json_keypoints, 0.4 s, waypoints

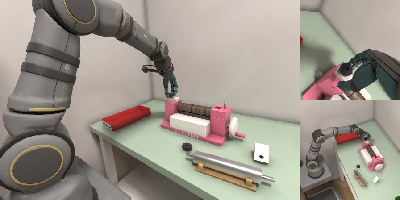R 569 23 150, 0 0 -100, 100 4 0, 44, tips 13 12 104, 17 71 105, 3 67 105. Base. Camera 21 -307 313, 74 62 -28, 62 -78 -8
{"arm": {"points": [569.8, 22.1, 270.1, 537.2, 21.2, 150.2, 601.3, 23.9, 149.9], "thumb": [12.8, 12.2, 104.1], "index": [16.6, 71.1, 105.3], "middle": [3.5, 66.7, 105.4]}, "base": [0.0, 0.0, 0.000]}

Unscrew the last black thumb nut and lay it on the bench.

{"arm": {"points": [568.5, 25.6, 270.1, 537.5, 24.8, 150.2, 598.7, 27.7, 150.0], "thumb": [12.8, 12.0, 104.1], "index": [19.0, 64.9, 105.5], "middle": [3.3, 66.2, 105.4]}, "base": [0.0, 0.2, 0.000]}
